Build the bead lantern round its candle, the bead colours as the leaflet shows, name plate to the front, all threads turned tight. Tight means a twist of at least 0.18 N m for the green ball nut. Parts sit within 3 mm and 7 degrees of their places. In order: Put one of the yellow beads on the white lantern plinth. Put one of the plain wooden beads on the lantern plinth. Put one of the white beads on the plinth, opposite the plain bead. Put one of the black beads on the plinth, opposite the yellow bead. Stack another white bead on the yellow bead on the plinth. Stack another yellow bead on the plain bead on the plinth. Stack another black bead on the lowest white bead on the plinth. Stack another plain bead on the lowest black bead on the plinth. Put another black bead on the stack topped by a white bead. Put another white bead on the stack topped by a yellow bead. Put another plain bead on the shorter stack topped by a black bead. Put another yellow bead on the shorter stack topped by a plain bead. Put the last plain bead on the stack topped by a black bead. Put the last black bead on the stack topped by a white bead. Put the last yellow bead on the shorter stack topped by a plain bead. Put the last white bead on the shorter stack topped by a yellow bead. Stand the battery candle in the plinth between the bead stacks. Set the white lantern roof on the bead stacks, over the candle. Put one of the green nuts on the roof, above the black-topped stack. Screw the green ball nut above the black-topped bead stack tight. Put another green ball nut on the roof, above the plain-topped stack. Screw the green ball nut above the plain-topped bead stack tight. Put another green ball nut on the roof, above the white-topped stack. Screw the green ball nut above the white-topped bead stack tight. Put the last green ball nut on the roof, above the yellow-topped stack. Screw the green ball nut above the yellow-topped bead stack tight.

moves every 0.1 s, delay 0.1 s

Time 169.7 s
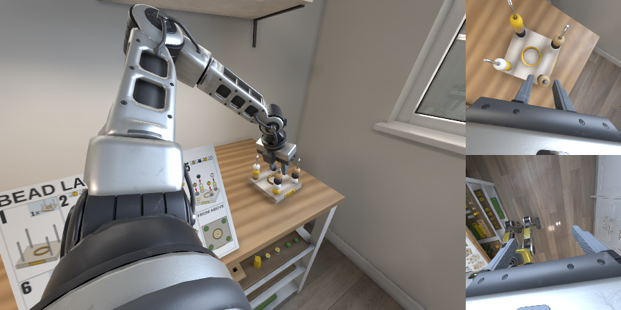C530 R599508181500600500547500412110e549480136 L538580371528591530573500431039e462493336 E562530

L467495519500479500500
L458503523500475500500
L454507525500472500500
L453508526500471501500
L453507526500471501500
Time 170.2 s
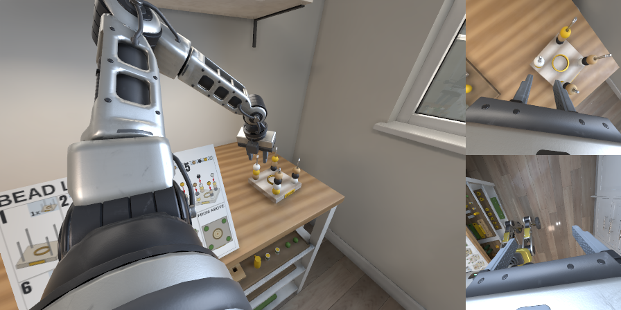C530 R599508181500600500547500412110e549480136 L517580382513591538595499470042e457490332 E562530

L452507526500471500500e501496497
L452507524500472500500e502498499
L452507522500472501500e500502501
L450507519500471501500
L449507516500472501500
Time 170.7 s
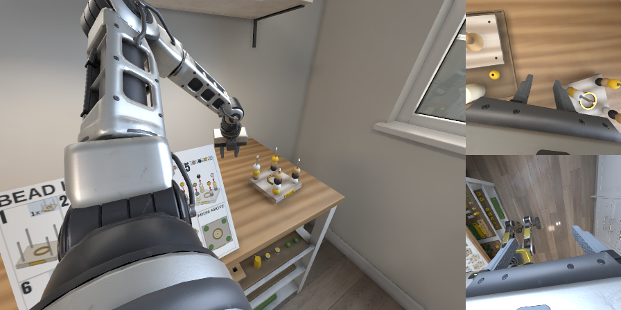C530 R599508181500600500547500412110e549480136 L493583394493592539598499519042e456490332 E562530

L449507513501473501500
L447507509501473500500
L447507505500473500500
L447507502500474501500
L447507498500476501500
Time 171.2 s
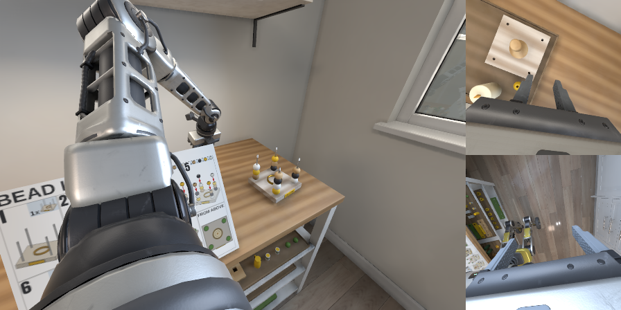C530 R599508181500600500547500412110e549480136 L464587401474592530575499567042e453492333 E562530

L447506493500477500500
L448505489500478500500
L449506486500479501500
L450506483500480501500
L451505480500482500500
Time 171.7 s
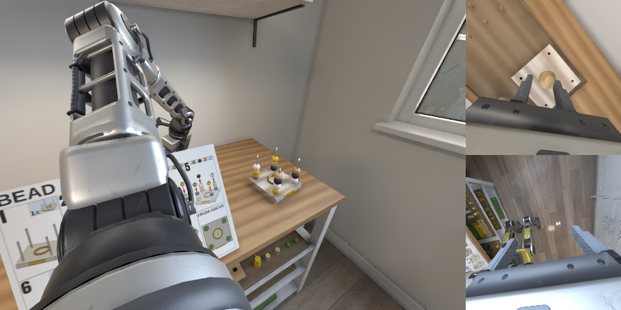C530 R599508181500600500547500412110e549480136 L432591395462591514535500594042e447495332 E562530

L452504477500483500500
L453504474500484500500
L454504472500486501500
L455504470500487501500
L456504469499487500500e484502491
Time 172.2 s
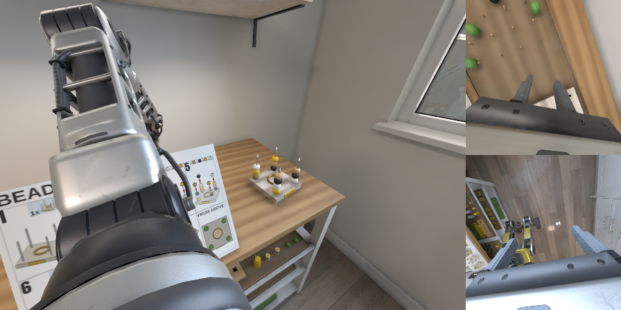C530 R599508181500600500547500412110e549480136 L408593383460591503508500600042e442495329 E562530

L457504468499487500500e482503490
L457504468500488500500
L457503469500488500500
L457503469500487501500
L457504468500487501500
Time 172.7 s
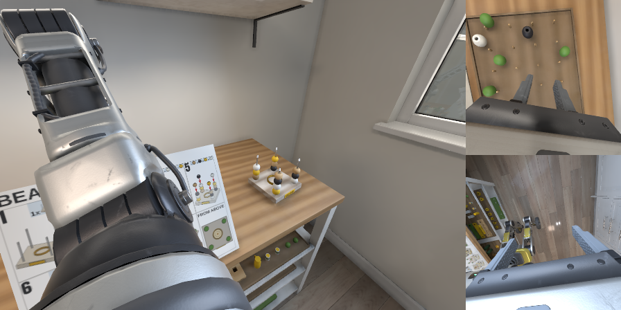C530 R599508181500600500547500412110e549480136 L381596364461592492481500598042e431498323 E562530

L460504470500488500500
L464503473500490500500e481512489
L470506478499492500500
L479510485499494501500
L489513492500497501500
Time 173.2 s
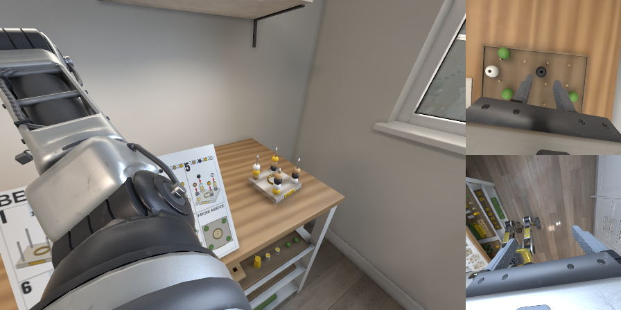C530 R599508181500600500547500412110e549480136 L362598350463592485463500593042e423503319 E562530

L496512497
L499508500
hold
L500500500
hold
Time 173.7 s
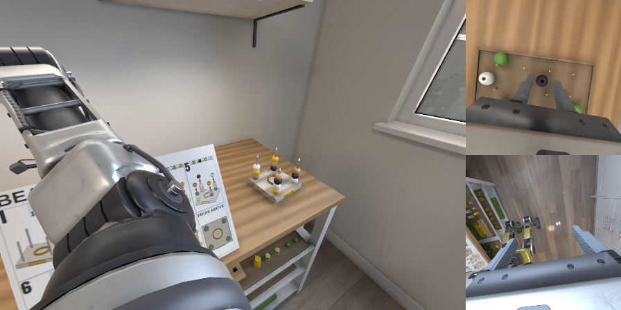C530 R599508181500600500547500412110e549480136 L360604348463591484460500592042e422507320 E562530

hold
hold
L500506500
L500513499500499500500
L500518499
L500518500
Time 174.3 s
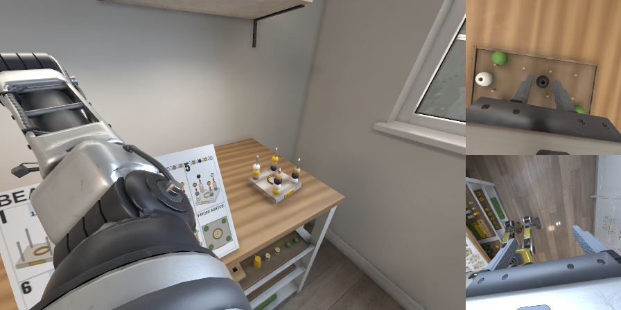C530 R599508181500600500547500412110e549480136 L359607347463591483459500591042e421509321 E562530

L500512500
L500507500500500500470
L500503500
hold
L500501500
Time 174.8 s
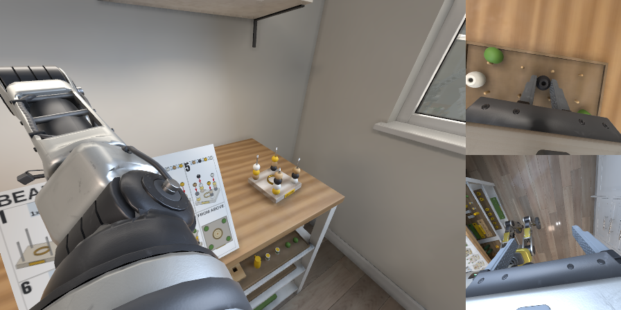C530 R599508181500600500547500412110e549480136 L359612347463591483459500591027e421513322 E562530

L500500500
L500494500
L500487500500501500500
L503478502500502500500
L509473506500504500500
L521478513500510500500e510476495
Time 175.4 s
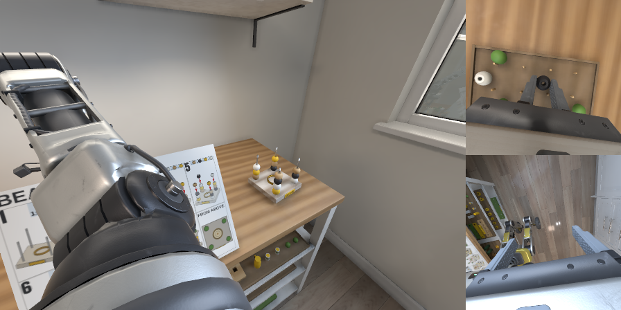C530 R599508181500600500547500412110e549480136 L361605348462591484461500592027e422509321 E562530

L532486520500516500500
L539490526500520500500
L543490528500522499500
L544491529500522499500
L544491529500523500500e515485501
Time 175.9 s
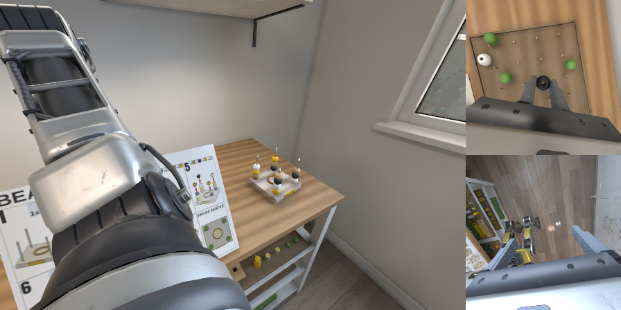C530 R599508181500600499547500412110e549480136 L380597361459591498495500600027e431496321 E562530

L544491529500523500500
L545491529500522499500
L545491528500522499500
L546491527500522500500
L546490525500522500500
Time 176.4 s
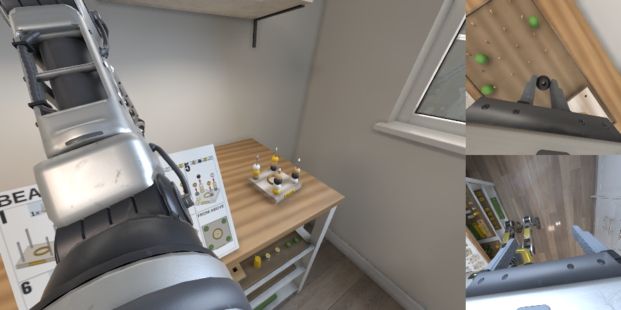C530 R599508181500600500547500412110e549480136 L405592377462591515538500593027e439489322 E562530

L547490523500522499500e506494497
L548490521500521499500e504495497
L549490519500520500500e505496499
L550490517500520500500
L550489516500520499500
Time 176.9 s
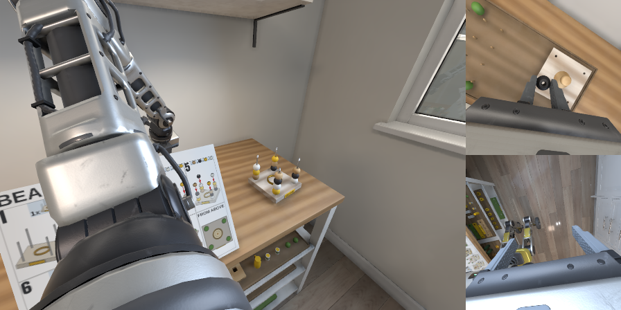C530 R599508181500600500547500412110e549480136 L435586390472591530574501567027e445485322 E562530

L551489513500519499500
L551489511501519500500
L552489509500518500500
L552489508500518499500
L552489506500517499500
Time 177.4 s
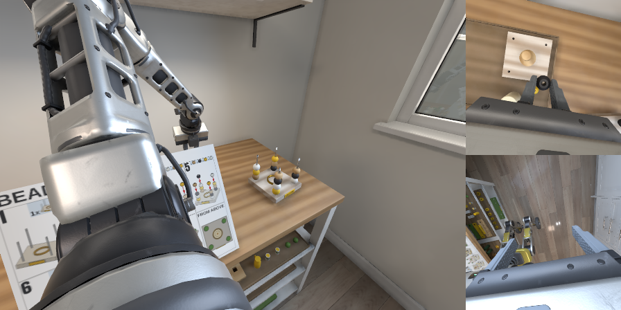C530 R599508181500600500547500412110e549480136 L461580395483591537592501540027e448484323 E562530

L552489503500516500500
L553489501500516500500e499509509
L553489500500515499500e497511511
L552489498500514499500
L552489496500514500500
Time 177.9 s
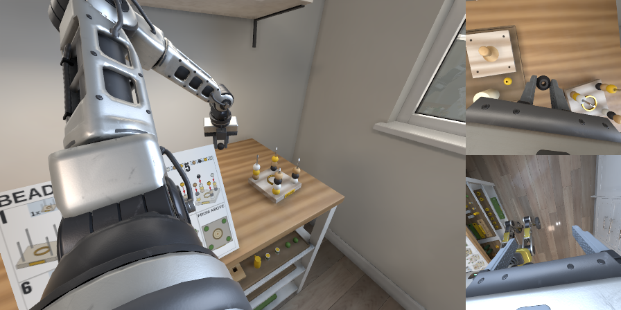C530 R599508181500600499547500412110e550480136 L493573396497591540600500507027e452488328 E562530

L552489494500514500500
L550490493500513499500
L545494494500511499500
L538498495500509499500
L526509496500507499500
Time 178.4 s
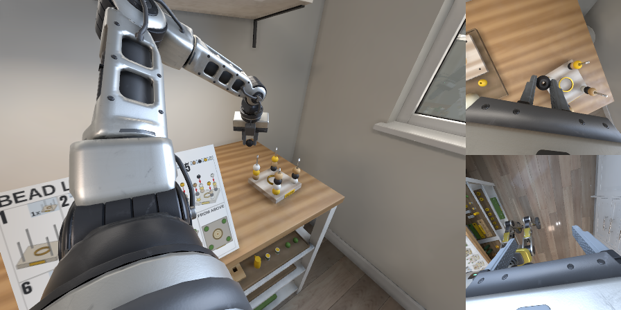C530 R599508181500600500547500412110e549480136 L517569393505591540599500486027e460489332 E562530

L515518497
L506518499500501500500
L502512500500501500500
L500506500
hold
